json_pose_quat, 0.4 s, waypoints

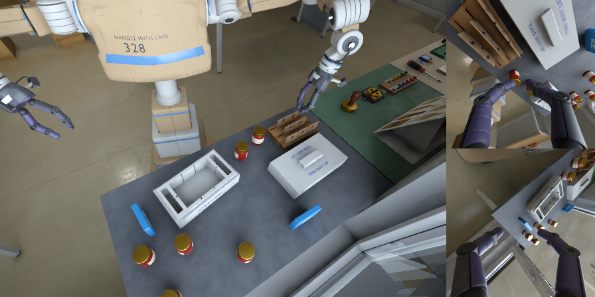R 400 -268 270, 29 51 -81, 15 81 57, 60, tips 0 -39 146, 0 38 146. L 375 483 211, 10 -29 -95, 97 -19 16, 18, tips 0 17 146, 0 -17 147. Base. Camera 866 100 741, -56 12 -82, 19 98 2
{"right": {"position": [0.400, -0.268, 0.270], "rotation": [0.117, 0.115, 0.944, 0.286], "gripper": 0.060, "thumb": [0.000, -0.039, 0.146], "index": [0.000, 0.038, 0.146]}, "left": {"position": [0.375, 0.483, 0.211], "rotation": [0.146, 0.770, 0.618, -0.053], "gripper": 0.018, "thumb": [0.000, 0.017, 0.146], "index": [0.000, -0.017, 0.147]}, "base": [0.000, 0.000, 0.000]}

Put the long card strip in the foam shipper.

{"right": {"position": [0.423, -0.302, 0.241], "rotation": [0.235, -0.023, 0.960, 0.151], "index": [0.000, 0.038, 0.147]}, "left": {"position": [0.374, 0.527, 0.177], "rotation": [0.168, 0.642, 0.741, -0.097], "gripper": 0.019}}
